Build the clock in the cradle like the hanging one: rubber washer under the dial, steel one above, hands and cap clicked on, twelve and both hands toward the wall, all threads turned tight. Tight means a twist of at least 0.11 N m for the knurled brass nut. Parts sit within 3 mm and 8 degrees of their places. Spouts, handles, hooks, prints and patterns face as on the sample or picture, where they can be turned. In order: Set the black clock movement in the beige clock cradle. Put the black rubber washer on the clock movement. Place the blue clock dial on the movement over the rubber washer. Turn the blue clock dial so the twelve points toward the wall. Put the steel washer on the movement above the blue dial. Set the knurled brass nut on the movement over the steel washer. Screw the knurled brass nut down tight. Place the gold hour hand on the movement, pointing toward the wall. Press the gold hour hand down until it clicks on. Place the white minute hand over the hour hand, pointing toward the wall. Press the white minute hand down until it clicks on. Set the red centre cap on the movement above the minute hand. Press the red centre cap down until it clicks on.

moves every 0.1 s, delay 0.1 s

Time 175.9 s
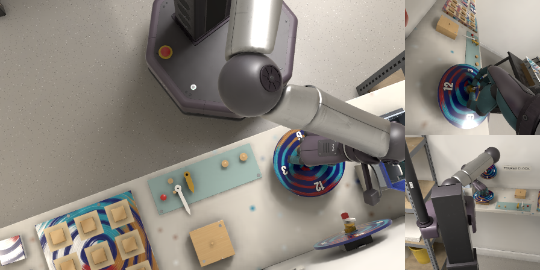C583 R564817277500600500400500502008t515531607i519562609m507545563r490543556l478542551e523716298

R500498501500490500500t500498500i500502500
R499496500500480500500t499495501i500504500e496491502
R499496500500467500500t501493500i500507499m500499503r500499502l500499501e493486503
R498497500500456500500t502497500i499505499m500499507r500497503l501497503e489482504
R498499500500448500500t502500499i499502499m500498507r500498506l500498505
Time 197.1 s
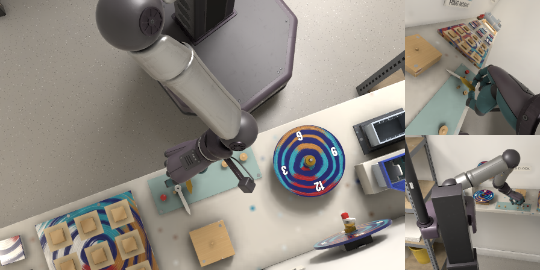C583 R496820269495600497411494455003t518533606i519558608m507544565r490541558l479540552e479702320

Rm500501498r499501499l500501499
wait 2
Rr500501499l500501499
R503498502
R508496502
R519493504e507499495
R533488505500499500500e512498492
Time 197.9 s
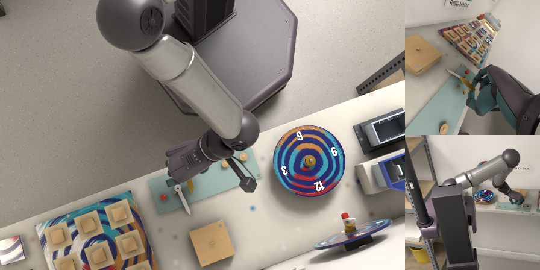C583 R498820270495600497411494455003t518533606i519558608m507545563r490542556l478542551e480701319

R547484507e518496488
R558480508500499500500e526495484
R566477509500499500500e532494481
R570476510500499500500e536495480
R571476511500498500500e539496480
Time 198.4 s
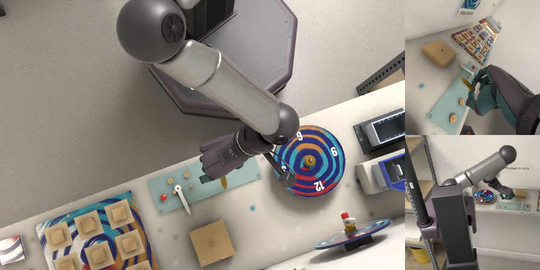C583 R520812272495600497412494453003t518533606i519558608m507545563r490542556l478542551e489699313

R571476511e541497481
R571479511e544500481
R573483511500499500500e547505480
R570490510
R565495510500498500500
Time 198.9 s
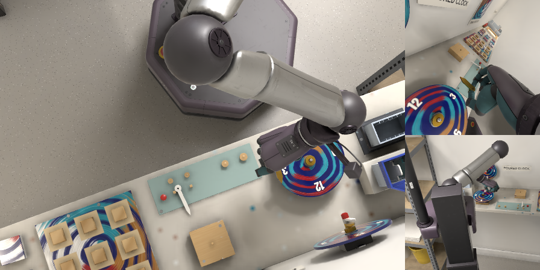C583 R549804275495600497413494452003t518533606i519558608m507545563r490542556l478542551e507700305

R551500508
R533502506
R517503503
R507503502
R503502501
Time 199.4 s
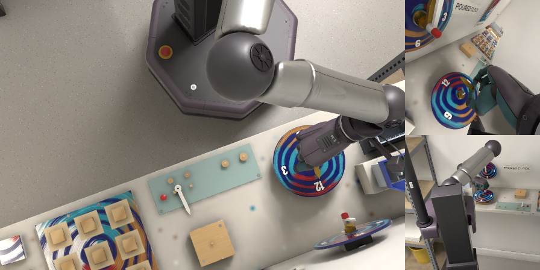C583 R563805277494600497413494451003t518533606i519558608m507545563r490542556l478542551e518703301

R502501501
hold
R501500501
R500500501
R500500501
hold
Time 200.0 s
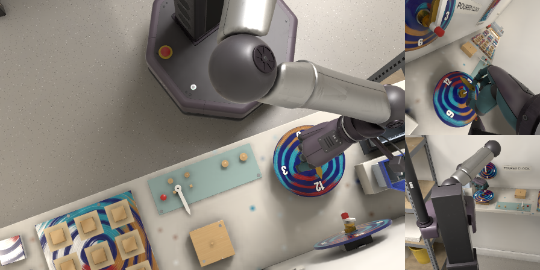C583 R564806277495600497413494451003t518533606i519558608m507545563r490542556l478542551e519703301

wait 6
R499501501
R499502501500501499500
R499505501
R499507501
R499508501
R500509501
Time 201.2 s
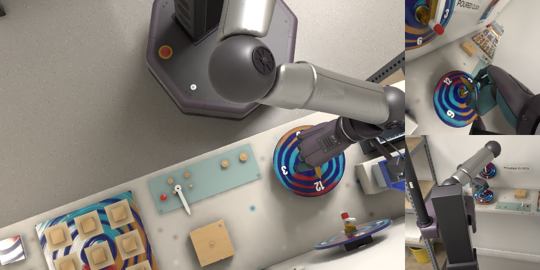C583 R564807277495600497413494451003t518533606i519558608m507545563r490542556l478542551e519704300

R500509501
R500509501
R500509501e501510498
R499509501
R499509501
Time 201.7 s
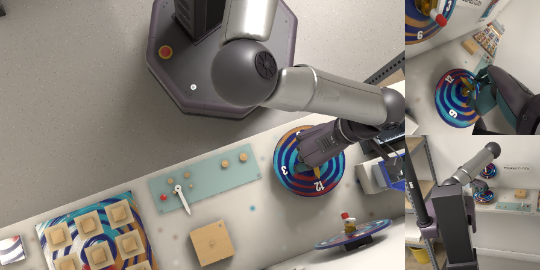C583 R564811277495600497413495451003t518533606i519558608m507545563r490542556l478542551e520708299

R499508501
R500507501
R500505501
R500503501
R499502501
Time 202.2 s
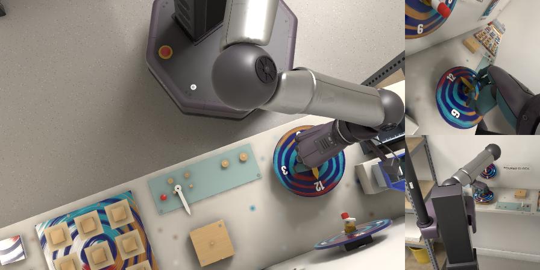C583 R564814277495600497413494451003t518533606i519558608m507545563r490542556l478542551e520710299

hold
hold
R500500501
hold
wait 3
Rt500502499i500497499
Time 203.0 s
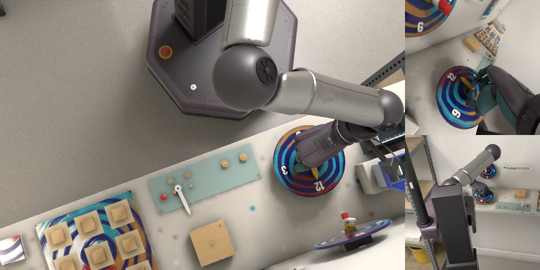C583 R564815277495600497413494451003t518533606i519558608m507545563r490542556l478542551e520710299

Rt499500500i500499500
Rt500498500i500502500
Rt500495500i500504499
Rt500494500i499507499m500499503r500499502l500499501
Rt500497500m500499506r500497503l501497503
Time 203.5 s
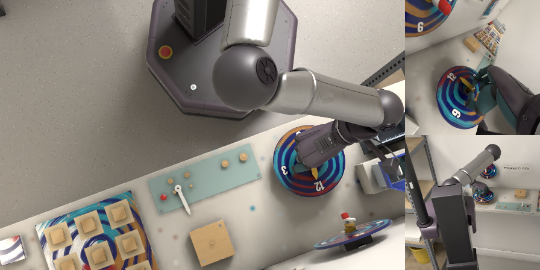C583 R564815277495600497413494451010t518529606i519563608m507544564r490542556l478542551e520710299

Ri499503500m500500506r500499506l501498506
Rt500501500m500500506r500500504l500500504
R499498501i500499500m500500505r500500503l500500503
R499495501501500498500m500500504r500500502l500500502
R500493501502500497500r500500502
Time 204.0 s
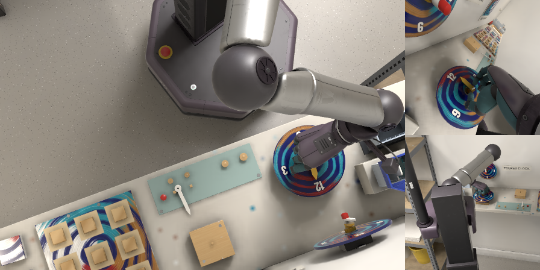C583 R564815277496600497413495451011t518528606i518565608m507544573r490540563l478540557e520710299

R500492501502500496500r500500502l500500502
R500493501502500497500r500500502
Rr500500502l501500501
R499497501501500499500
Rl501499501
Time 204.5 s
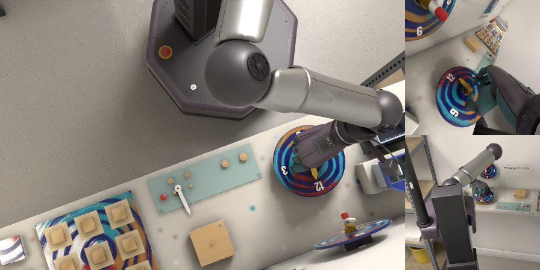C583 R564812277499600499413499451011t518529606i518565608m507544574r490540566l479540559e517708300

R500498500
hold
R500498500500500499500
R500499501
hold
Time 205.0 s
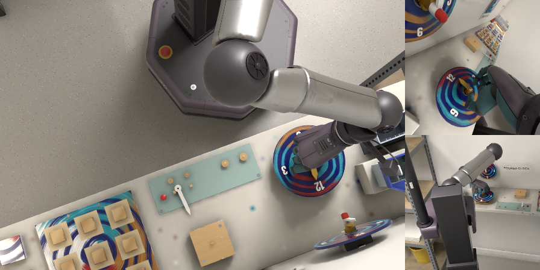C583 R564812277500600500413500451011t518529606i518565608m507544574r490540566l479539560e517708300

hold
Rt500505500i500495500
hold
Ri501495500
Rt500502500i501495500
hold
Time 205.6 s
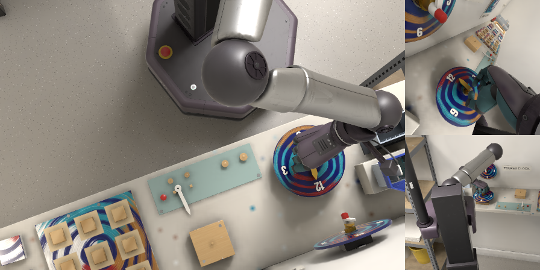C583 R564812277501600500413500451004t518533607i519559608m507544574r490540566l479539560e516708300

Rt500502500
Rt500503500
Rt500503500
Rt500501498i500497498l500500499
Rt501508494i502490494m500500498r500500498l500500498
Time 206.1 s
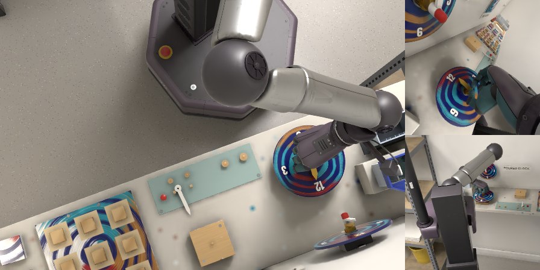C583 R564812277501600500413500451000t518537607i519556608m507544574r490540566l479539560e516708300

R499500501t500502499i500497499m500499500r500500499l500500499
R500502501t501508497i501493497m500500498r500500498l500501498
R500504501t499499502i498504502m500500502r500500501l500500501
R500505501t499499502i498505502
R500505501
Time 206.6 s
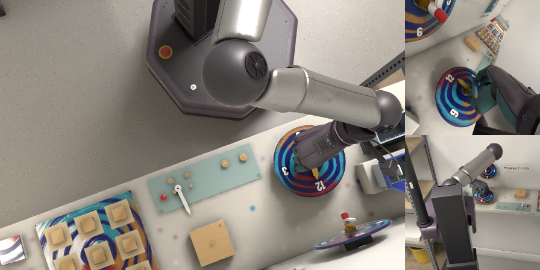C583 R564813277501600500413500451000t517539605i519554607m507544573r490540565l479539559e517708300

R499503500t500499502
hold
R499503500
hold
R499503501t501498502
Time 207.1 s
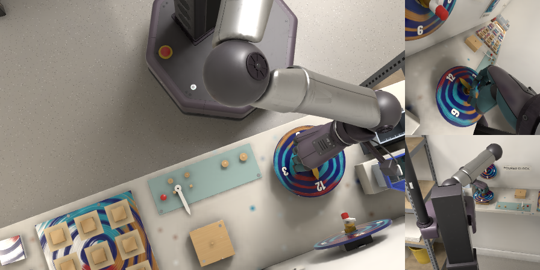C583 R564813277500600500413500451000t517538606i519556607m507544575r490540566l479539559e517709300

Ri499501502
hold
hold
hold
R499505501
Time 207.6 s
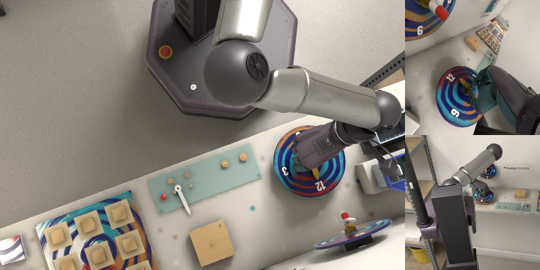C583 R564813277500600499413500451000t517538606i519556607m507544575r490540566l479539559e517709300

R499507501i499502502
R499510501
R499513501
R499515501t502498502
R499517501t501499501i499501502
Rt501506498i501494499m500500498r500500499l500500499
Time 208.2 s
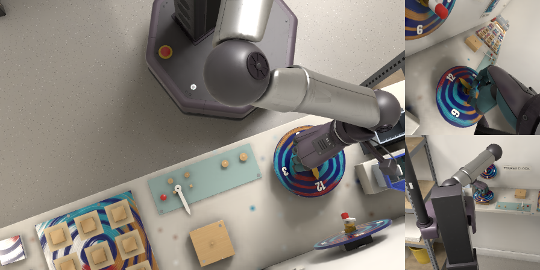C583 R564814277500600499413500451000t517538605i519556606m507544575r490540566l479539559e517709300

Rt502514493i502487494m500500497r500500497l501500497
R500515501t504523487i504480488m500500497
Rt505526483i505478485m500500497r500500497l501501497
Ri504478486m500500497r500500497
Rt505525484m500500497r500500497l500500498
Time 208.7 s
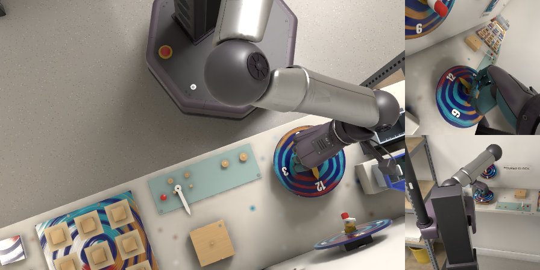C583 R564814277501600498413500451000t517539602i520554603m507544571r490540562l479540556e517710300

R500512501t505525485i505479487m500500497r500500497l500500498
R499508501t505523486i504480488m500500497l500500498
R499505501m500500497r500501497l500501498e500506499
R499501501t504521487i504482489m500500497l500501498e498502500
R499500501t504519489i503484491m500500497e498502500
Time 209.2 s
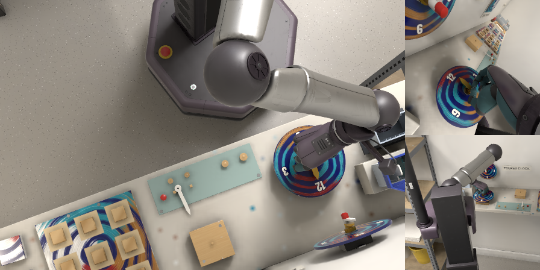C583 R564814277501600499413500451000t517539604i519554605m507544566r490540558l479540552e517709300

Rt503516491i502486492m500501498r499501499l500501499
Rt503512494i502490495m500501498l500501499
Rt502508496i501493497r500501499
Rt501505497i500496498r500502499
R500501501t501503498i500498499
Rt501502499i500499500
Rt500501500r500499500
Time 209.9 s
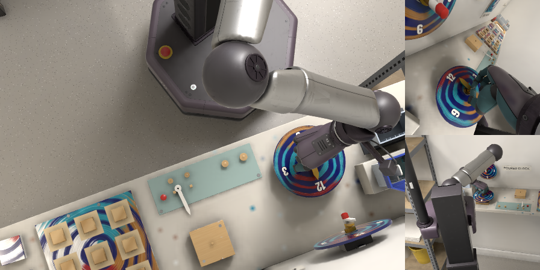C583 R564814277500600500413500451000t516539605i519554606m507545562r490542556l478542551e517709300

Rt500499500i500501500
Rt500497500i500503500
Rt500495500i499505500
Rt501490502i499510502m500499505r500499502l500499504
R499500501t501490502i498511502m500498507r500499506l500499503
Rt501491503i498510503m499499508r500499505l501498505
Rt500499501i499503501m499500506l500500503
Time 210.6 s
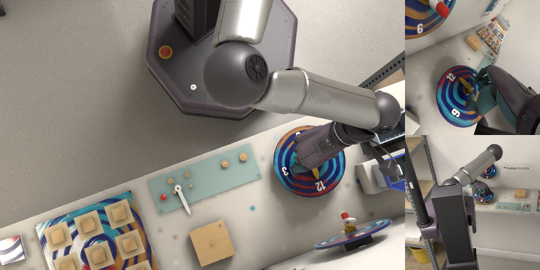C583 R564814277501600500413500451013t517527606i517566607m507543569r490541561l478540555e517710300

Rt500502500i500499500m500500504r500500502l500500503
Ri500497500m500500503r500500502l500500502
Rr500500502
Ri500499500r500500502l500500501
Rr500500502l501500501
Rr500500502
R500498501
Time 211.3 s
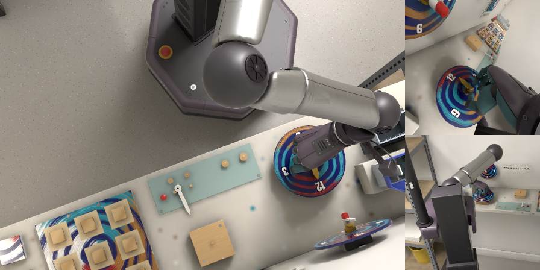C583 R564814277501600500413500451010t517529606i517565608m506543574r490540565l479540559e517709300

R500495501l500499501
R500489501
R499483501
R499481501
R499484501
R500489501
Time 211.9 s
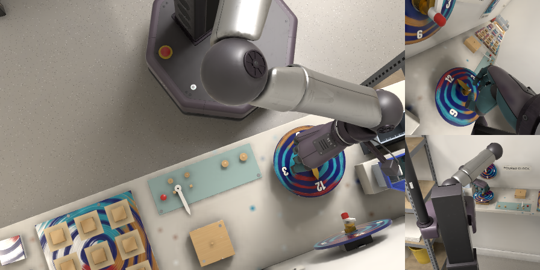C583 R564809277501600500413500451010t517529606i517565608m506543574r490540566l479539560e516705301

R500494501
R500496500
hold
R499498501
hold
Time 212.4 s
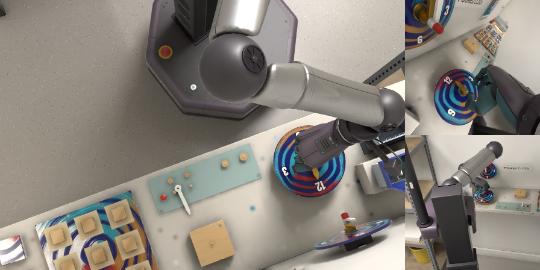C583 R564807277501600500413500451010t517529606i517565608m506543574r490540566l479539560e515704301

hold
R500499501
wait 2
R495499499
R489499498
R477498494500501501500e483497504
R466498491500502501500e475496507
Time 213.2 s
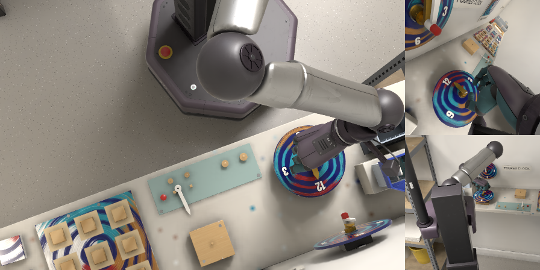C583 R562807276501600500413500451010t517529606i517565608m506543574r490540566l479539560e515704302

R453501486499502501500e468495510
R443505484499503501500e464494513
R437509482499503501500e463496514
R436512482499503502500e464499514
R435514481499503502500e466502514
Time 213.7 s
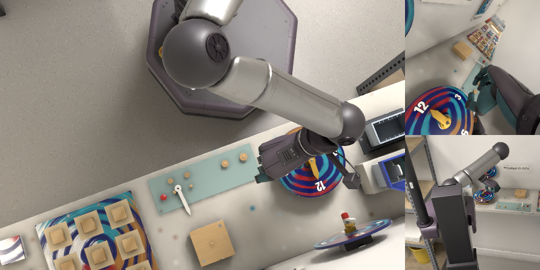C583 R539809270499600499411498455010t517529606i517565608m506543574r490540566l479539560e499702307

R436516482e468504514
R435516482499503502500e469505514
R435516482
R436516482499503502500
R438516482499503501500
